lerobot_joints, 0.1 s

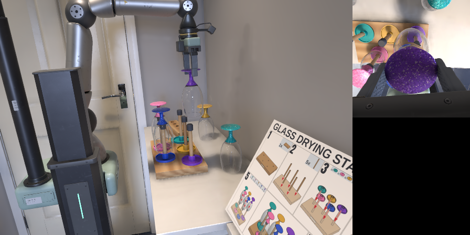R joints 74 5 -23 92 2 83 -13, 2 -426 381, 0 0 -100, -99 -11 0, 71. Torso joints 481. Base. Camera -923 -211 489, 95 -15 -28, -18 -98 -8
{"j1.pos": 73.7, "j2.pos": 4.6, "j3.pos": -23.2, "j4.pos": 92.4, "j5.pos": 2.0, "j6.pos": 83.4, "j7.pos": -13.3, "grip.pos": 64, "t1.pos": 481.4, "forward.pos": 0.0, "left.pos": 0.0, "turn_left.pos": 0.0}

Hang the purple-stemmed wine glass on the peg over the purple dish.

{"j1.pos": 74.4, "j2.pos": 2.1, "j3.pos": -24.2, "j4.pos": 95.4, "j5.pos": 1.0, "j6.pos": 82.8, "j7.pos": -15.0, "grip.pos": 57, "t1.pos": 481.4, "forward.pos": 0.0, "left.pos": 0.0, "turn_left.pos": 0.0}
